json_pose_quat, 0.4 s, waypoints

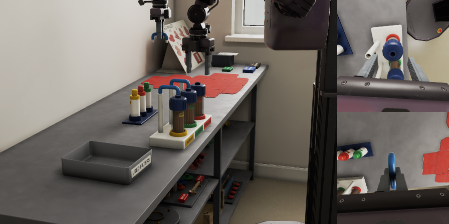R 539 -364 301, 0 0 -100, -30 -95 0, 11. L 377 -28 217, 0 -1 -100, -88 47 0, 65. Base. Camera 375 1831 582, 6 -96 -27, -100 -6 -1
{"right": {"position": [0.539, -0.364, 0.301], "rotation": [0.002, -0.988, 0.153, 0.000], "gripper": 0.011}, "left": {"position": [0.377, -0.028, 0.217], "rotation": [0.000, 0.515, -0.857, 0.003], "gripper": 0.065}, "base": [0.000, 0.000, 0.000]}

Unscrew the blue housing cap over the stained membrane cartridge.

{"right": {"position": [0.539, -0.364, 0.300], "gripper": 0.000}, "left": {"position": [0.378, -0.025, 0.142], "rotation": [0.001, 0.515, -0.857, 0.001]}}
